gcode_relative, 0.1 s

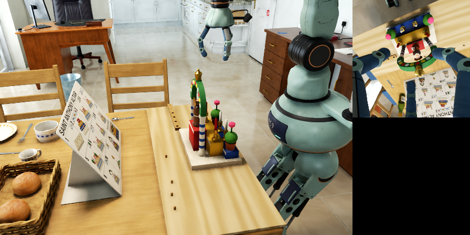R 324 -5 398, -2 2 -100, 78 63 0, 79, tips 0 -48 147, 41 24 147, -41 24 147. Base. Camera 636 922 663, -15 -87 -47, -98 18 -2

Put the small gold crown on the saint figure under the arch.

M2
